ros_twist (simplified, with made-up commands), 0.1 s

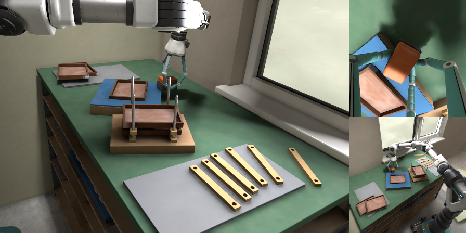R 413 -666 856, 5 10 -99, -95 -31 -8, 36, tips 0 -42 199, 5 15 194, -5 15 194. Base. Camera -730 -481 1290, 88 -17 -44, -15 -98 8

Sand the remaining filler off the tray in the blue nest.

twist: {linear: {x: 0.000, y: 0.000, z: 0.000}, angular: {x: 0.00, y: 0.00, z: 0.00}}
gripper: {position: 0.021}
thumb: {thumb_x: 0.000, thumb_y: 0.000, thumb_z: 0.000}
index: {index_x: 0.000, index_y: 0.000, index_z: 0.000}
middle: {middle_x: 0.000, middle_y: 0.000, middle_z: 0.000}
cmd_vel: {linear: {x: 0.000, y: 0.000}, angular: {z: 0.00}}
